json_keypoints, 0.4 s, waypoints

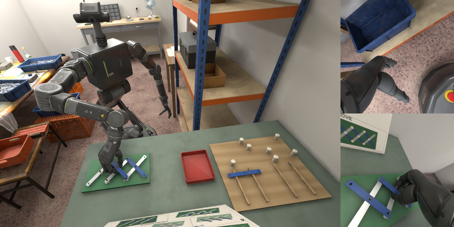R 595 -406 877, 7 -1 -100, 12 -99 2, 12, tips 16 32 125, 21 60 126, 4 58 126, -13 55 122, -27 55 109. L 103 400 347, -26 -48 -84, -57 -62 54, 96, tips 15 12 123, 21 -106 124, 4 -106 125, -13 -107 122, -28 -104 102. Base. Camera 1028 -511 1472, -52 56 -65, 77 63 -6
{"right": {"points": [586.0, -405.4, 996.4, 593.0, -390.3, 876.5, 596.9, -422.1, 877.0], "thumb": [15.9, 32.1, 125.3], "index": [21.2, 60.2, 126.3], "middle": [4.2, 58.2, 125.9], "ring": [-12.6, 54.7, 122.3], "little": [-27.3, 54.7, 108.9]}, "left": {"points": [134.5, 457.6, 447.4, 69.8, 364.0, 378.0, 135.9, 436.4, 315.8], "thumb": [15.1, 12.0, 123.1], "index": [21.1, -105.7, 124.2], "middle": [4.0, -106.2, 125.3], "ring": [-12.5, -106.9, 121.6], "little": [-28.1, -104.4, 102.2]}, "base": [0.0, 0.0, 0.000]}

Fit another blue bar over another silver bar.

{"right": {"points": [586.0, -405.4, 996.3, 592.7, -387.8, 876.3, 597.2, -424.4, 876.9], "thumb": [16.1, 29.0, 125.7], "index": [21.3, 62.8, 126.6], "middle": [4.2, 61.3, 126.0], "ring": [-12.7, 56.7, 122.3], "little": [-27.3, 57.7, 108.9]}, "left": {"points": [134.7, 457.2, 447.7, 70.1, 363.7, 378.1, 136.2, 436.1, 316.1]}, "base": [0.2, 0.0, 0.000]}
